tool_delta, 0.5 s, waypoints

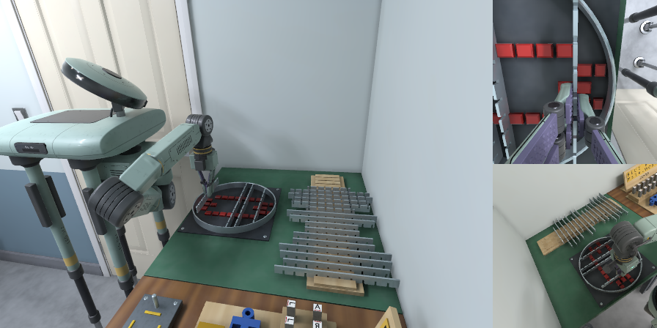R -172 493 880, -1 100 -1, -97 -1 23, 4. Base. Camera 1444, -3 41 91, 100 7 0

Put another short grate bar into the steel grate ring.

R500500530501499500496 B500500500
